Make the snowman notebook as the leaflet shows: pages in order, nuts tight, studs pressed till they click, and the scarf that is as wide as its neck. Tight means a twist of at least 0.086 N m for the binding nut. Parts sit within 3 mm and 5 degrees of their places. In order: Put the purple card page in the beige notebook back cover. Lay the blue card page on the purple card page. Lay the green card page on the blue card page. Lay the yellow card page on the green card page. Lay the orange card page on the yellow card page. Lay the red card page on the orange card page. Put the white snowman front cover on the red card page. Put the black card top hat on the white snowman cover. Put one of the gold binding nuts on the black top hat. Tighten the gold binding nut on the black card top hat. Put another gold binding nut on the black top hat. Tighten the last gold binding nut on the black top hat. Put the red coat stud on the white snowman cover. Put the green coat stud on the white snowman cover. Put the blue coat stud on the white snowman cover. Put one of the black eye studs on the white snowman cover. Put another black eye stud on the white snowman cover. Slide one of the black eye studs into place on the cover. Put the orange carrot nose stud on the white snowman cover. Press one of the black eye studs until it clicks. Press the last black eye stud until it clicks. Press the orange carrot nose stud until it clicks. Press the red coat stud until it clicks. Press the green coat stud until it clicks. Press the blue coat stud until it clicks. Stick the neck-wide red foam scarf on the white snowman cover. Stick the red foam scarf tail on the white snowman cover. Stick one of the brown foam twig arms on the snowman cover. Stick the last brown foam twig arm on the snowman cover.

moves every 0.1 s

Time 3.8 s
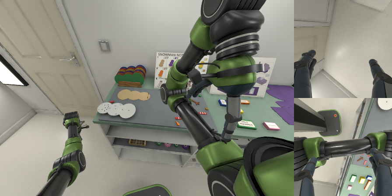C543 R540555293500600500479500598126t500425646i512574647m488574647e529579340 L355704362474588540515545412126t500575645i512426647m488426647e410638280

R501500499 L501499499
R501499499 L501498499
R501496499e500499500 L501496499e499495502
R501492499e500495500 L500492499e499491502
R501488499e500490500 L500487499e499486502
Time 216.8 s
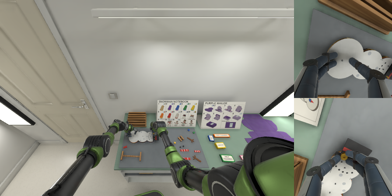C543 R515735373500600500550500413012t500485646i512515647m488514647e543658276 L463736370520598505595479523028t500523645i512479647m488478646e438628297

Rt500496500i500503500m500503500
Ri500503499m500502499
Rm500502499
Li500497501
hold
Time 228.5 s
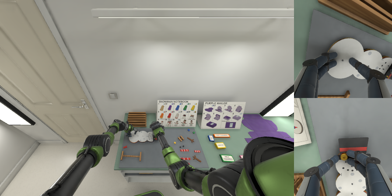C543 R516735374500600500502500400019t500481646i512517647m488517646e541658275 L463736370520598505595479523028t500523645i512478647m488478647e438628298

hold
R500500499
Rt500505500i500495500m500497501
Rt500506500i500494500m500496501
Rt500506500i500494500m500495500
Rt500506500i500498500m500494500 Lm500496502
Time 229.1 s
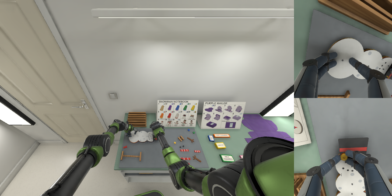C543 R516735374500600501502501400011t500486646i512514647m488514647e541658275 L463736370520598505595479523028t500523645i512478647m488478647e438628298

Rt500502499i500497499m500498499
Rt500505498i500495498m500496499
Rt500508496i500492497m500494497
Rt500510496i500491497m500493497
R500500500500503500500m500493497
R500500499500518500500i500492497 Lm500496501
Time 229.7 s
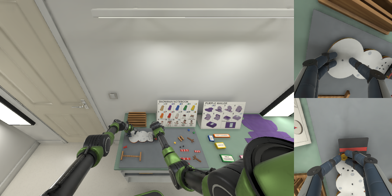C543 R516735374500600500501500400008t500487646i512513647m488513647e541658275 L463736370520598505595479523028t500523645i512478647m488478647e438628298

R501499499500536500500
R501499499500554500500
R501500499500567500500 Li500498500
R501500499501575499500
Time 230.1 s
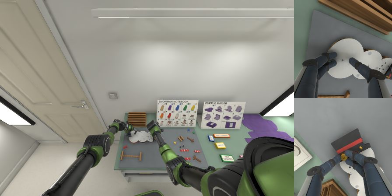C543 R516735373499600499448499415008t500487646i512512647m488513647e538656279 L463736370520598505595479523028t500523645i512478647m488477647e438628298

R501499500501580499500 Lm500497501
R501499500501581498500
R500499499501582498500
R500499499500582499500 Li500499500
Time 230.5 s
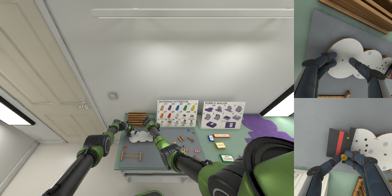C543 R517736374499600501401499484008t500487646i512512647m488512646e531649293 L463736370520598505595479523029t500523645i512477646m488477647e438628298

R500498498501582500500
R500498497502582501500
R500498496502582502500 Li500500501
R500498496502582504500
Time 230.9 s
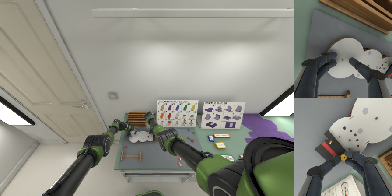C543 R516736374499600505424496565008t500487646i512512647m488512646e528636310 L463736370520598505595479523029t500523645i512477647m488477647e438628298

R500499496502582506500 Li500501501m500498501
R499499496501582505500
R498499497498582504500
R498499498495571503500
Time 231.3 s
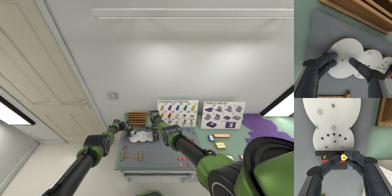C543 R516735373501600507500493600008t500487645i512512647m488512646e533634315 L463736370520598505595479523028t500523645i512478647m488478647e438628298

R499499499495549503500
hold
hold
R500498498
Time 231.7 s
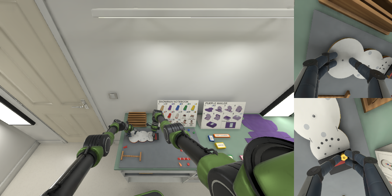C543 R516735373500600503531497595008t500487645i512512647m488512646e536632317 L463736370520598505595479523028t500523645i512478647m488478647e438628298

hold
hold
R500499498
hold
R500499498500501500500
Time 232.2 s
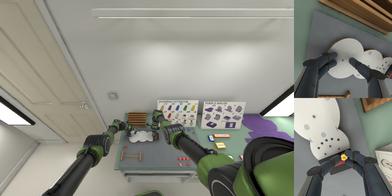C543 R516735373500600503532497595008t500487645i512512647m488512646e536633316 L463736370520598505595479523028t500523645i512478647m488478647e438628298

R500499498500507500500
R500499498500514500500
R500499498500514501500
Li500499500
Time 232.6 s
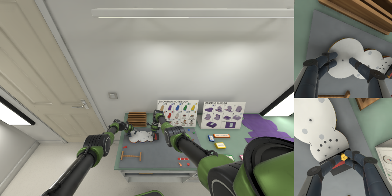C543 R516735373500600503542497590008t500487645i512512647m488512646e537635314 L463736370520598505595479523028t500523645i512478647m488478647e438628298

hold
R500499498500502500500
hold
hold
hold
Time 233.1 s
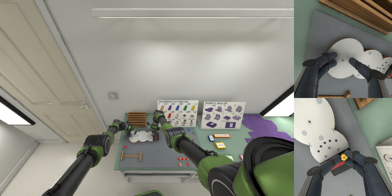C543 R516735373500600503545498589008t500488645i512512647m488512646e538636313 L463736370520598505595479523028t500523645i512478647m488478647e438628298

hold
hold
Li500499501m500497502
R501499498
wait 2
R500499498499516500500
R500499499498531500500 Lm500497501
R500499499498544500500 Li500498500
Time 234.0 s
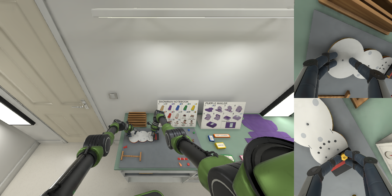C543 R516735373500600502555498584008t500488645i512512647m488512646e539638311 L463736370520598505595479523027t500523645i512479647m488478647e438628298

R500499499498547500500
R500499499499536500500
R500499498499522501500
R500499499500510501500 Lm500496501
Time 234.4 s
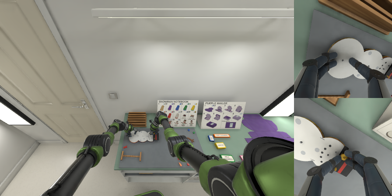C543 R516735373501600500584499555007t500488645i512512647m488512646e542644304 L463736370520598505595479523028t500523645i512478646m488478647e438628298

hold
hold
hold
R500500499500508500500
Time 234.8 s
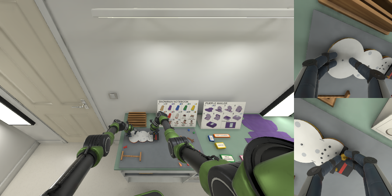C543 R516735373500600500585500552007t500488645i512512647m488512646e542645303 L463736370520598505595479523028t500523645i512478646m488478646e438628298

R500500499500515500500
R500500499500515500500
hold
Li500498501m500496502
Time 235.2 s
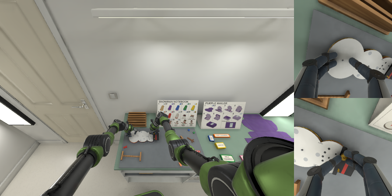C543 R515735373500600500592500540007t500488645i512510646m488513647e543647300 L463736370520598505595479523028t500523645i512478646m488478646e438628298

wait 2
Rt500506497i500497498m500495498
Rt500502499i500499499m500498499
Rt500499500i500501500m500501500
Rt500498500i500502500m500502500
Rt500497500i500503500m500503500
Rt500496500i500505500m500504500
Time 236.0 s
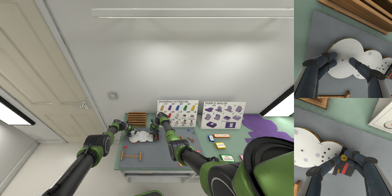C543 R516735373500600500592500540011t500486645i512512646m488516647e543647300 L463736370520598505595479523028t500523645i512478647m488478647e438628298

Rt500496500m500504500
Ri500504500m500502500
R500499499500498500500t500499500m500499500
R500498499501490499500m500499500
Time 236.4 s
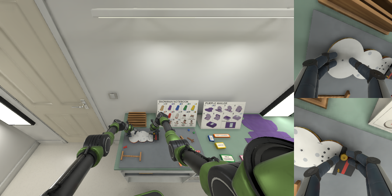C543 R516735373500600500592500540018t500482645i512517646m488519647e543647300 L463736370520598505595479523028t500523645i512478647m488478647e438628298

R500498499500482499500
R499498499500483500500 Lm500496501
Li500499501
Rt500499501
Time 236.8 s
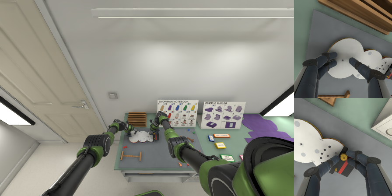C543 R516735373500600500584500554018t500482645i512517646m488518647e542644303 L463736370520598505595479523028t500523645i512478647m488478647e438628298

R500499499500498500500
hold
hold
R500500499
R500501498t500506500i500497501m500496500
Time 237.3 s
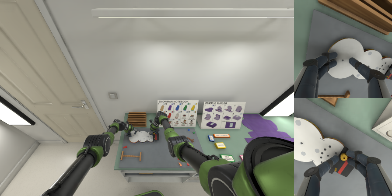C543 R516735373500600500583500555019t500481646i512517646m488518647e541644304 L463736370520598505595479523028t500523645i512478647m488478647e438628298

Ri500496501m500495500
Rt500507499m500495500
Ri500494500m500494500
Rt500502499i500494499m500500499
Rt500507497i500496498m500495498
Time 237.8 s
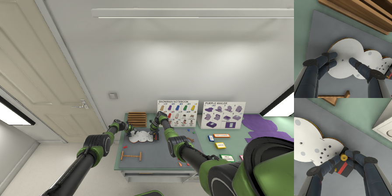C543 R516736373500600500583500555011t500485646i512513647m488514647e542644304 L463736370520598505595479523028t500523645i512478647m488478647e438628298

Rt500516493i500490495m500488495 Li500498500
Rt500524488i500484492m500482492
R500500499500504500500t500525487i500482492m500481492
R500499500501522500500i500482492m500481492
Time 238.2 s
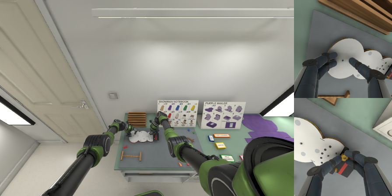C543 R516736372500600500584500554007t500489645i512512646m488513646e542644304 L463736370520598505595479523028t500523645i512478646m488478646e438628298

R500499500501543500500m500481491 Li500498501
R501499500501560500500m500480491
R501499500500569500500 Lm500495502
R501499500500573500500
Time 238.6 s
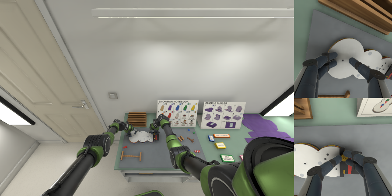C543 R516736373502600500600498496006t500489645i512510646m488513646e544651293 L463736370520598505595479523027t500523645i512478646m488478646e438628298

R500499500501573501500 Li500497501
R500499500502572501500
R500499500502569501500
R499499500502553501500
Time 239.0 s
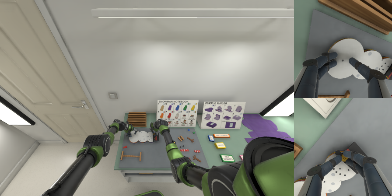C543 R516736373501600499570498429005t500489644i512509646m488514647e544657280 L463736370520598505595479523028t500523645i512478647m488478647e438628298

Rt500520490i500488494m500481491
Rt500508497i500495498m500492497
R498499500t500499500i500501500m500499500
R498499500501502500500t500497501i500502500m500501500
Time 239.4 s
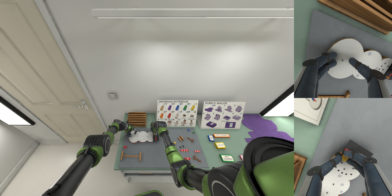C543 R516736374500600500556500417008t500489644i512511646m488516647e543658277 L463736370520598505595479523028t500523645i512478647m488478647e438628298

Rt500496500i500502499m500501499
Rt500495500i500503499m500502499
Rt500494500i500506500m500503499
Rt500495501i500508501
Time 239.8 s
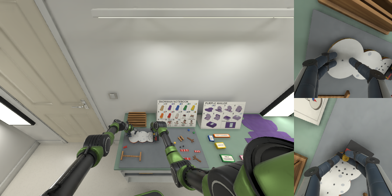C543 R516736374500600500555500417018t500483645i512515645m488520647e543658276 L463736370520598505595479523028t500523645i512478647m488478647e438628298

R499499499i500508501
Rt500498501i500506501
Ri500502501 Lm500496501
Ri500499500m500499500
Ri500498500
Ri500498500
hold
Rm500499500 Li500498500
hold
Li500498501
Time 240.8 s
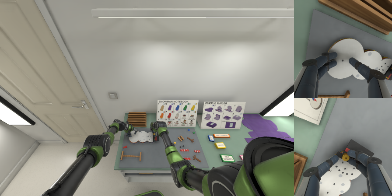C543 R516736374500600500555500417022t500480646i512519647m488520647e543658276 L463736370520598505595479523028t500523645i512478646m488478646e438628298

R500500500
hold
Rm500499500
hold
Rm500498500
Li500499501
hold
R500498499
R500496499
R501491499
R505484497500497500500
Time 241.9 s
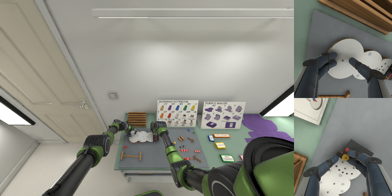C543 R516735374500600501555500417022t500480646i512519647m488519647e544658276 L463736370520598505595479523028t500523645i512478647m488478646e438628298

R514480493500492500500t500497500i500503500m500502500
R530482486499483500500m500503500 Li500498501
R546486479499473500500t500497500 Lm500496502
R560491473500465500500m500502500
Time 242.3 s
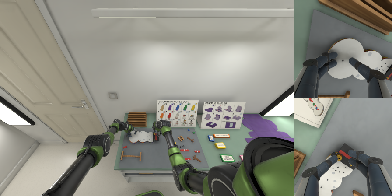C543 R523729371501600500566500425027t500478646i512522647m488521647e547659272 L463736370520598505595479523028t500523645i512478647m488478647e438628298

R568495469500459500500
R573498467500456500500
R574502467500455500500
R572508468500457501500
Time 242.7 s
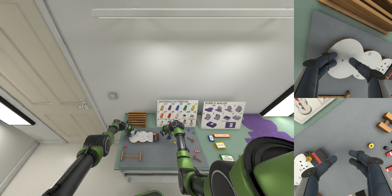C543 R545729361501600501592499461028t500477646i512522647m488522647e551660268 L463736370520598505595479523028t500523645i512478647m488478647e438628298

R563513471499462501500 Lm500496501
R549515477499471500500
R533513484499480500500 Li500498500
R518509491
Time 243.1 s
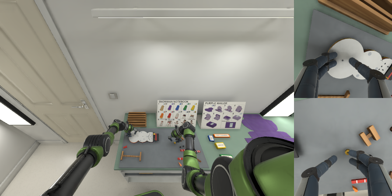C543 R562733353500600501600500496028t500477646i512522647m488522647e556660270 L463736370520598505595479523028t500523645i512478647m488478647e438628298

hold
Li500499500
hold
hold
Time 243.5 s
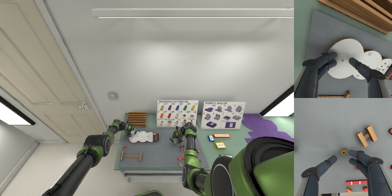C543 R564734353500600501600500500028t500477646i512522647m488522647e557659271 L463736370520598505595479523028t500523645i512478646m488478647e438628298

R499505499
R499510499
R499517500
R499520500500499500500
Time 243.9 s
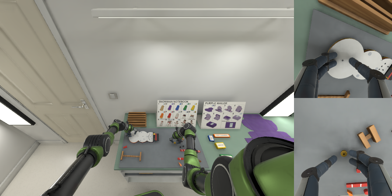C543 R564737353500600500600500500028t500477646i512522647m488522647e557659272 L463736370520598505595479523028t500523645i512478646m488478647e438628298

R499518500 Lm500497501
R500513500
R500507500
hold
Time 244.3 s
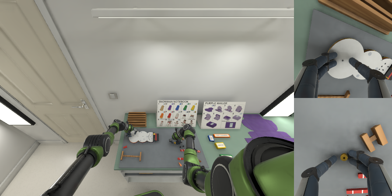C543 R564741353500600500600500501028t500477646i512522647m488522647e557659274 L463736370520598505595479523028t500523645i512478646m488478646e438628298

hold
Rt500505500i500496500m500495500
Ri500495500 Li500500501
Rt500505500i500495500m500495500
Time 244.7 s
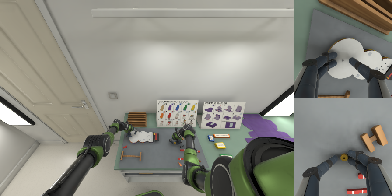C543 R564741353500600500600500501022t500480646i512519647m488518647e558658274 L463736370520598505595479523028t500523645i512478647m488478646e438628298

Rt500506500i500495500m500495500
Ri500495500m500495500
Rt500506500i500495500m500495500
Rt500506500i500495500m500494500
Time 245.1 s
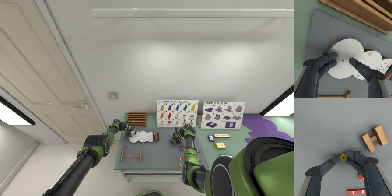C543 R564741353500600500600500501012t500484646i512514647m488514647e558658275 L463736370520598505595479523028t500523645i512478647m488478646e438628298

Rt500506500i500495500m500494500 Li500499501
R500502498t500501499i500494499m500500499
Rt500505498i500497499m500497498
Rt500508496i500496497m500494497
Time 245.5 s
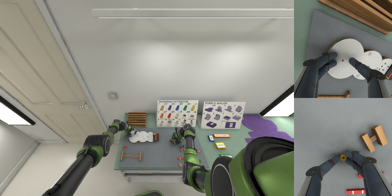C543 R564741353500600500600500501010t500485646i512511647m488513647e558658275 L463736370520598505595479523028t500523645i512478647m488478647e438628298

Rt500511496i500495497m500492497 Li500498500
Ri500494497
hold
Rt500509497 Lm500496502
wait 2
R500498498
R500494498500499499500 Li500500501
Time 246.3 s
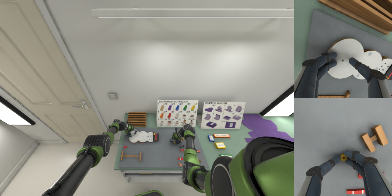C543 R564742353500600500600500501009t500486645i512512646m488512646e557658274 L463736370520598505595479523028t500523645i512477647m488478647e438628298

R497487499500492499500 Li500501500
R493479500502483499500
R488473501507468498500
R483472500512455496500 Lm500497501
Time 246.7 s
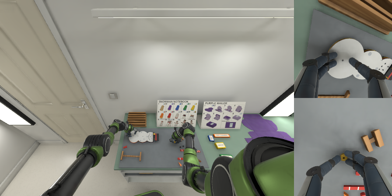C543 R563737353501600503599499515009t500486645i512512646m488512646e556659273 L463736370520598505595479523028t500523645i512478647m488478647e438628298

R480475500515445493500
R478480500517440491500
R477486500515438489500
R476491501513436487500
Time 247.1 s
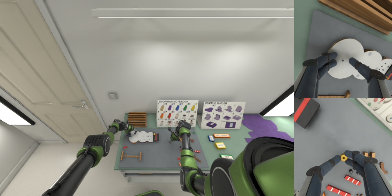C543 R557730354503598521572483568009t500486645i512512646m488512646e553660269 L463736370520598505595479523028t500523645i512478647m488478647e438628298

R475495501509436485500
R475497502506435484500
R475498502503435483500
R476499502500435482500
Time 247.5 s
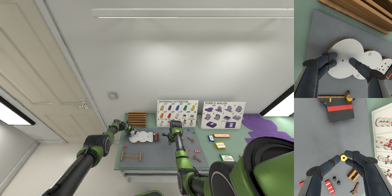C543 R549729355500595531509469595009t500486645i512512646m488512646e550660268 L463736370520598505595479523028t500523645i512478647m488478647e438628298

R476499503497435482500
R476499503493435483500
R476499504489435485500 Lm500496501
R476499504486436486500
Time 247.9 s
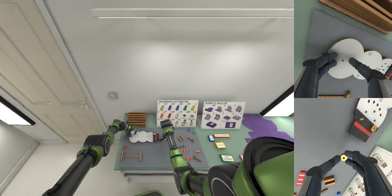C543 R542729356497597525441478577009t500486645i512512646m488512646e546660271 L463736370520598505595479523028t500523645i512478646m488478647e438628298

R477499504484436488500
R477499504483436490500
R477499503485436491500 Li500499500
R477499503489435493500
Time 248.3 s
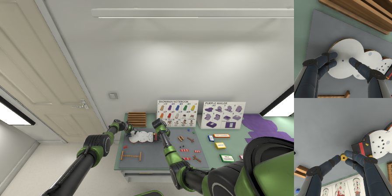C543 R534729357498600506403497523009t500486645i512512646m488512646e542658275 L463736370520598505595479523028t500523645i512478646m488478646e438628298

R477499502493434496500
R477499502497433498500 Li500499501
R477499502499432499500 Lm500496502
R476499502500432500500
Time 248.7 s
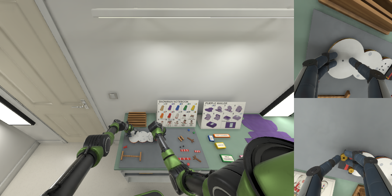C543 R527729358500600499411499454009t500486645i512512646m488512646e542660270 L463736370520598505595479523028t500523645i512478646m488478646e438628298

R477499502501433500500
R477499502501434501500
R478498502501438501500
R480497502501444501500
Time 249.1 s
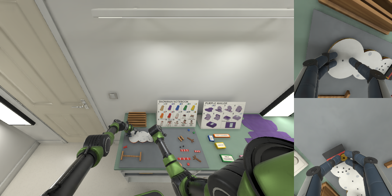C543 R520729359501600498463499407009t500486645i512512646m488512646e544661263 L463736370520598505595479523028t500523645i512478647m488478647e438628298

R485496502501456501500
R489497502501469501500
R494497501501482501500
R497498500501491501500 Li500498500
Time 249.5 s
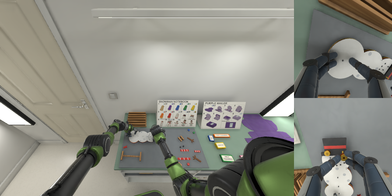C543 R516728360501600499503499400009t500486645i512512646m488512646e545661261 L463736370520598505595479523028t500523645i512478647m488478647e438628298

hold
hold
hold
hold
R500503500
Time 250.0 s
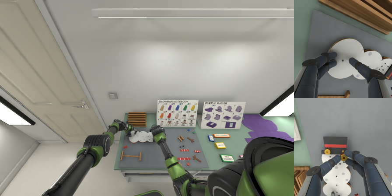C543 R516728360500600500506500400009t500486645i512512646m488512646e545661261 L463736370520598505595479523028t500523645i512478646m488478647e438628298

R500506500 Li500499501
R500511500
R500514501
R500514501
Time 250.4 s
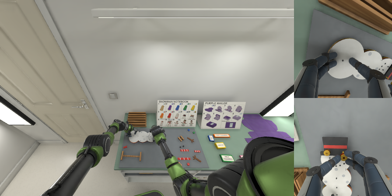C543 R516730360500600500506500400009t500486645i512512646m488512646e545661262 L463736370520598505595479523028t500523645i512478647m488478647e438628298

R500512500
R500509500
R500507499
R500506499
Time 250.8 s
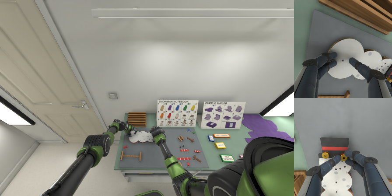C543 R516734360500600500506500400009t500486645i512512646m488512646e545661263 L463736370520598505595479523028t500523645i512478647m488478647e438628298

R500505499 Li500500501
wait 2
Rt500508497i500492497
Li500499500
Lm500495501
hold
R500500499500503501500
